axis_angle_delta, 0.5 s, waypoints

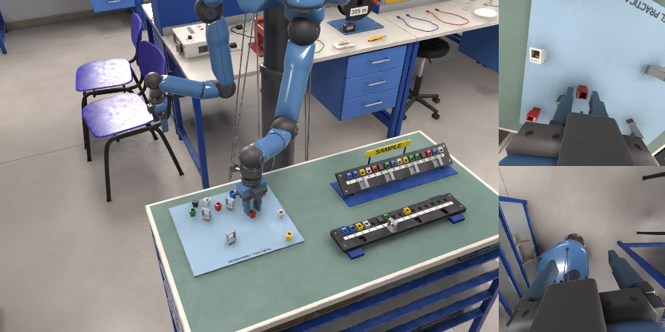R 271 -400 -7, 0 0 -100, -42 -91 0, 94. L 562 300 48, 0 0 -100, 91 -41 0, 32. Base. Camera 1506 953 1148, -64 -45 -62, -56 83 -3

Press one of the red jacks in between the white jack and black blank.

right position: 0.0 0.0 0.0
left position: 0.0 0.0 -1.1; rotation: -0.51 0.79 -0.34 0.6; gripper: 0.0
base: 0.0 0.0 0.0
